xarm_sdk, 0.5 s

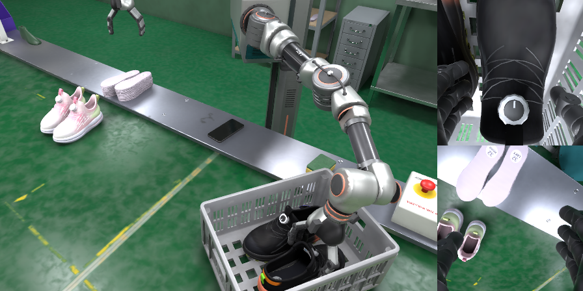R 583 -4 300, 0 10 -99, -100 9 1, 109, tips 0 -64 145, 23 62 147, 0 63 147, -23 63 147. L 46 951 76, 25 8 -97, -28 96 0, 91, tips 0 56 145, 23 -53 147, 0 -53 147, -23 -52 147. Camera 312 1411 833, -6 -77 -64, -100 8 0
right.set_servo_cartesian([583.5, -4.1, 300.4, 179.5, 5.8, -95.4])
right.set_gripper_position(736)
right.move_thumb(0.0, -64.4, 145.2)
right.move_index(23.0, 62.2, 146.9)
right.move_middle(0.0, 62.6, 147.0)
right.move_ring(-23.0, 62.7, 146.7)
left.set_servo_cartesian([46.0, 951.1, 75.8, 179.9, 15.1, -163.6])
left.set_gripper_position(614)
left.move_thumb(0.0, 55.9, 144.7)
left.move_index(23.0, -53.5, 146.8)
left.move_middle(0.0, -52.8, 146.9)
left.move_ring(-23.0, -52.3, 146.8)

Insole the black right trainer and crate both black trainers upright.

right.set_servo_cartesian([583.5, -4.2, 300.4, 179.5, 5.8, -95.4])
right.set_gripper_position(741)
right.move_thumb(0.0, -64.3, 145.2)
right.move_index(23.0, 62.6, 146.8)
right.move_middle(0.0, 63.0, 146.9)
right.move_ring(-23.0, 62.6, 146.4)
left.set_servo_cartesian([39.6, 938.1, 187.0, 180.0, 15.1, -163.6])
left.set_gripper_position(682)
left.move_thumb(0.0, 62.4, 144.8)
left.move_index(23.0, -60.5, 146.8)
left.move_middle(0.0, -60.0, 146.9)
left.move_ring(-23.0, -60.5, 146.8)
